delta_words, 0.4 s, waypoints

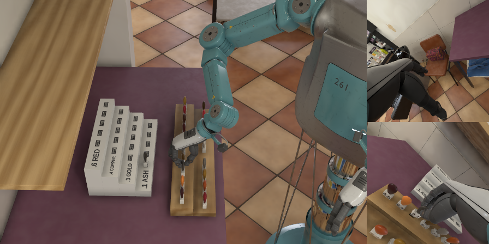R -2 1138 1063, -7 100 0, -100 -7 2, 6, tips 15 36 124, 24 56 125, 7 57 125. L 393 978 740, 0 100 0, 72 0 69, 96, tips 15 12 123, 21 -106 124, 4 -106 125. Base. Camera 1247, 0 67 74, 100 0 0

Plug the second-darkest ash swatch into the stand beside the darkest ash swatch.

R left 47 up 34 away 43 tipaway 0 close 6t502518494i497490496m499492496 L right 0 B500500500
